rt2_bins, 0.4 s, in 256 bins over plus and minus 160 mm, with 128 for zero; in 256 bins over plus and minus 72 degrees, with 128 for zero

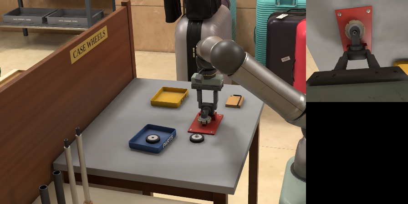R 450 -216 64, 0 -1 -100, 100 0 0, 47. Base. Camera 29 1478 885, 32 -85 -42, -94 -33 -6

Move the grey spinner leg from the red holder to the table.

0 137 128 162 128 128 128 170 128 128 128
